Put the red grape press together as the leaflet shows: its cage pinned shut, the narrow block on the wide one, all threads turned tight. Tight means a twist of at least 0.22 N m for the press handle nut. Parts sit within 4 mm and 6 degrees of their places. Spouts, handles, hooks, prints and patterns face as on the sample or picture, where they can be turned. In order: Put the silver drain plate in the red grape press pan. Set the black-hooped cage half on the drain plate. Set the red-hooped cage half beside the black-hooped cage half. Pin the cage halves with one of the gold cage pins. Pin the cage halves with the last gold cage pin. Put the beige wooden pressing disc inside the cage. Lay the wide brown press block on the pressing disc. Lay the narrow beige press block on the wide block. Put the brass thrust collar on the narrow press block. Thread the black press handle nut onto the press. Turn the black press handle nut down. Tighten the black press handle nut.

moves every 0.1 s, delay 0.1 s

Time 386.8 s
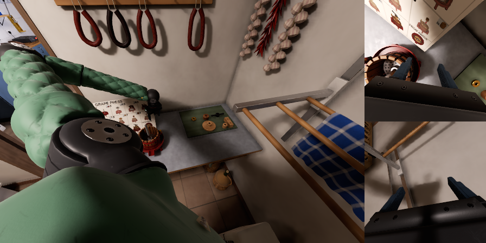C546 R656499173565574518499477597110e543490070 L449663419487598517579500561066e360543366 E546546

L530504501504518502500
L531505501504519501500
L531505501504519501500
L530504502503518501500
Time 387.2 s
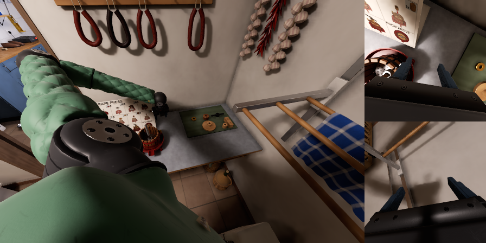C546 R656499173565574518499477597110e542490070 L462666421490596525593500537066e365549373 E546546

L531504501504518501500
L531504501504519500500
L531504501504519500500
L530503502504519500500
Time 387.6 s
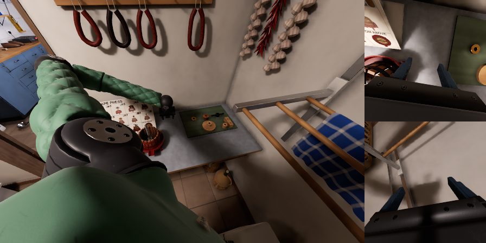C546 R656499173565574518499477597110e542491070 L475669421497595531599500510066e370556378 E546546

L531504501504519500500
L532504500504519499500
L531504500504519499500
L532504501503519499500
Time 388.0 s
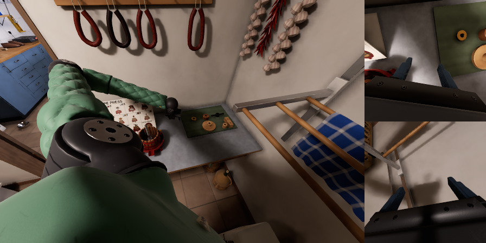C546 R656499173565574518499477597110e542491070 L488671422506593536598500483066e376561382 E546546

L532504501503519499500
L532504500504519498500
L531504500504519498500
L531504500503518498500e513509509
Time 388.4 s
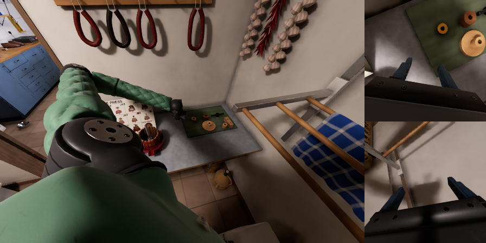C546 R656499173565574518499477597110e542491070 L502674423518591537590500456066e381567386 E546546

L532503500503518497500
L533503499503519497500
L532504499503520497500
L531503500503519497500
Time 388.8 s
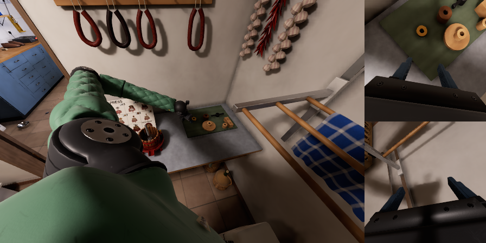C546 R656499173565574518499477597110e542491070 L515676423531589534574500433066e387571389 E546546

L532503501503519497500
L531503502502519497500
L531503503502519497500
L531503503502519496500
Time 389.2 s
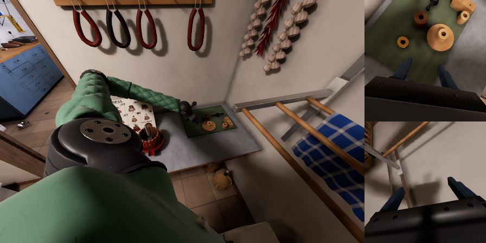C546 R656499173565574518499477597110e542491070 L530678424544586526550500413066e395577393 E546546

L531503504501519496500e521505511
L529502505501518496500
L529501506501518497500
L529502506501519497500
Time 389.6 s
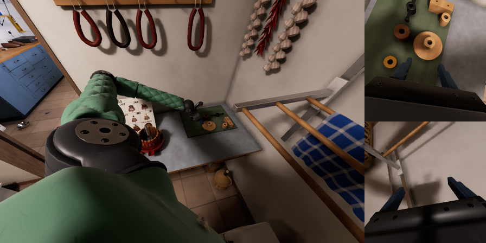C546 R656499173565574518499477597110e541491070 L542680426554583515528500404066e401579396 E546546

L529501506501519496500
L528501506501518496500
L523503505501516497500
L517507503500512498500
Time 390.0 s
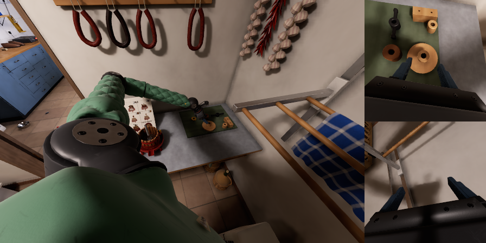C546 R656499173565574518499477597110e541491070 L554681429560580500501500400066e411582400 E546546

L510512501500507498500
L504514500500504499500
L501509499
hold
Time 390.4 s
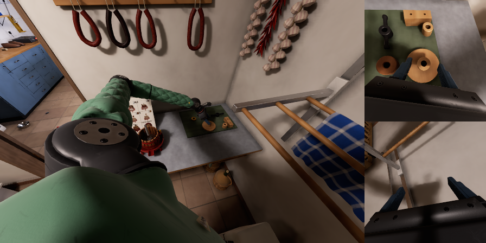C546 R656499172565574518499477597110e541491070 L559687430561579493488500401066e417587401 E546546

hold
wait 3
L499498499
hold
hold
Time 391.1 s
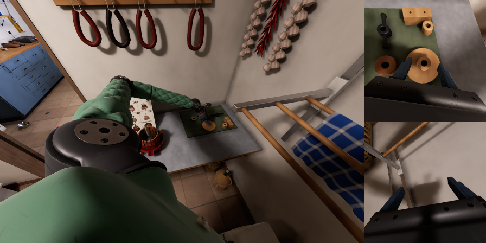C546 R656499172565574518499477597110e541491070 L559687430561579492488500401066e417588401 E546546

hold
L502505499
L505512499
L506515499
L507514499
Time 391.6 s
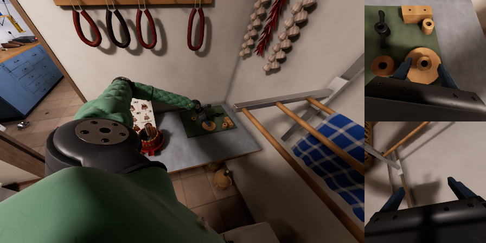C546 R656499172565574518499477597110e541491070 L560691430561579492488500401066e419589401 E546546

L506512499
L504510498
L502505498
hold
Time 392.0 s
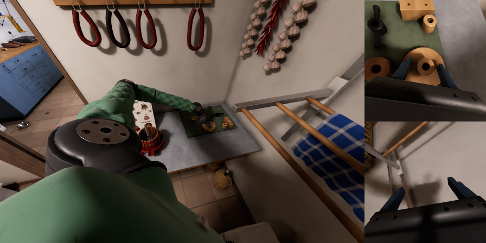C546 R656499172565574518499477597110e541491070 L562697430561579492488500401066e422593401 E546546

hold
L500498499500500500460
L500498499500500500460
L500498499500500500460
L500498499501500500460
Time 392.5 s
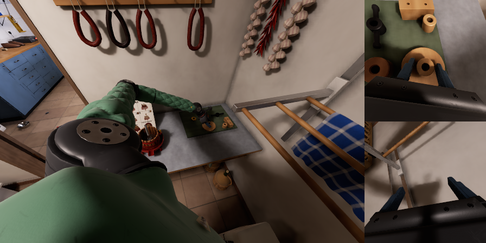C546 R656499172565574518499477597110e541491070 L562697430561579492488500401039e423593401 E546546

L500498499501500500490
L500498499500500500490
L500498499500500500490
hold
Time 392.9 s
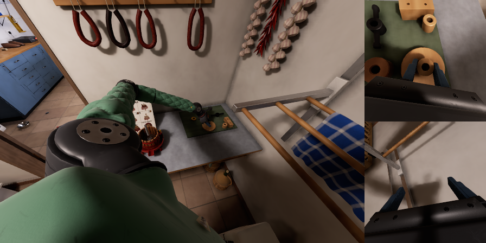C546 R656499172565574518499477597110e541491070 L562697430561579492488500401039e423593401 E546546

hold
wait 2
L499487499
L497476498
L487469495500501500500e484482500
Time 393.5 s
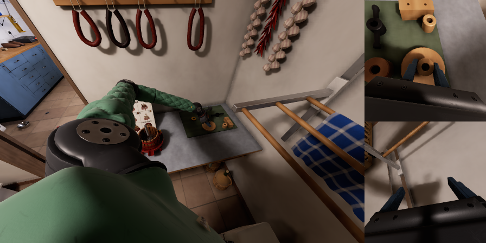C546 R656499172565574518499477597110e541491070 L562694430561579493488500401039e421591401 E546546

L474468492e475479497
L460470490500502500500e464477492
L451476486500503500500
L448478485500503499500
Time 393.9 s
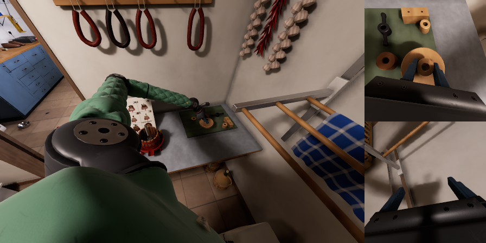C546 R655499172565574518499477597110e540491070 L549682427561579492486500401039e405581398 E546546

L448478485499503500500
L449477486499503500500
L449476486500503500500
L449474485500503500500
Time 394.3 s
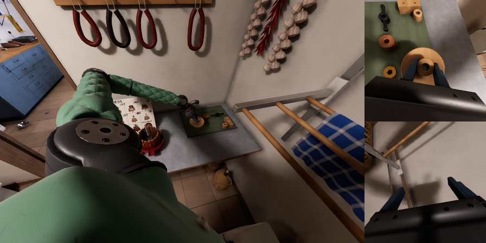C546 R656499173565574518499477597110e542491070 L531674422561579489483500402039e392573392 E546546

L451472485500503500500
L449471485500503500500
L449472485499503500500
L451472486499503500500
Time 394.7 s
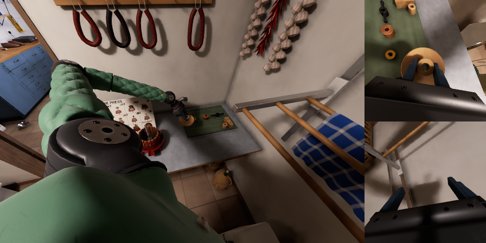C546 R656499173565574518499477597110e542491070 L509664417560579487479500402039e374560381 E546546

L451472487500503500500
L450472487500503500500e469471465
L451473486500503500500e470473463
L450473486500503500500e472475461
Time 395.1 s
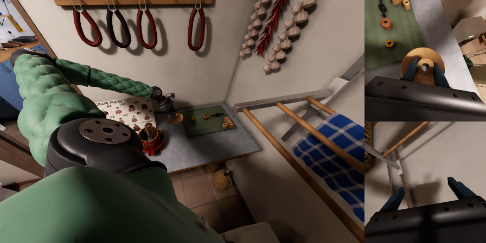C546 R656498173565574518499477597110e542491070 L486651411560579484474500403039e358543364 E546546

L449473486500503500500e473474459
L450475486500503500500e476477459
L449477486500503500500e477478458
L446482484499503500500e478480456
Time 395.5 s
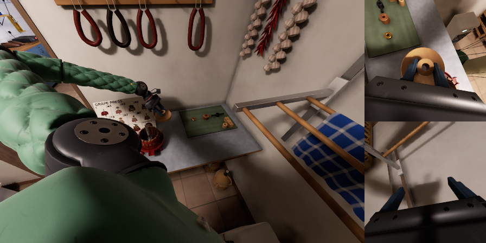C546 R656498173565574518499477597110e543490071 L468642407559579482471500404039e349535351 E546546

L447485485500503500500e481483458
L444490485500503500500e483486458
L446494485500503500500e486489462
L448500485499503500500
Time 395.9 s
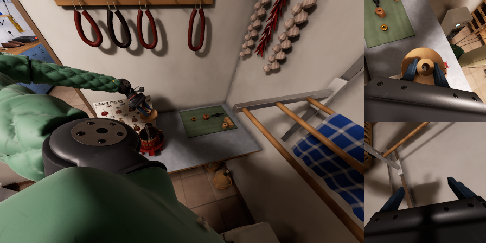C546 R656499173565574518499477597110e543491071 L444636401558579480467500406039e341527333 E546546

L452502487
L463503491500502501500
L476502494
L489501497
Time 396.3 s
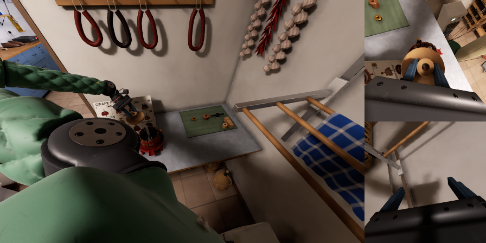C546 R656499173565574518499477597110e543491071 L423637395557579477463500407039e337524319 E546546

hold
L502499500
hold
hold
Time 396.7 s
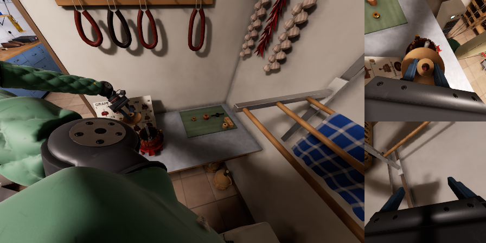C546 R656499173565574518499477597110e543491071 L421638395557579477463500407039e337523319 E546546

hold
L502498500
L502499501
hold
L502499500
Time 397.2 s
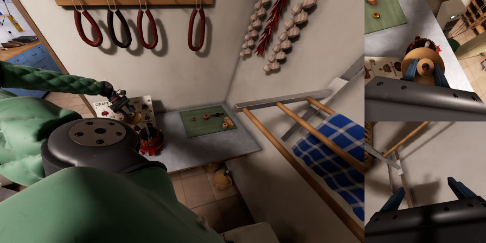C546 R656499173565574518499477597110e543491071 L421638395557579477463500407039e337524319 E546546

hold
hold
L510498496
L521498491
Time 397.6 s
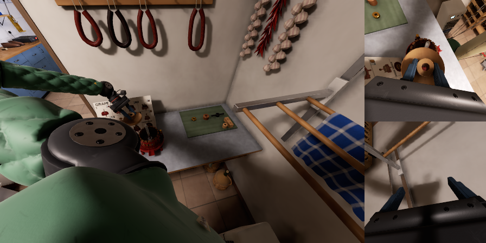C546 R656499173565574518499477597110e543491071 L422638395557579477463500407039e337524319 E546546

L531498487
L537498485e503502509
L538498485
L534499486
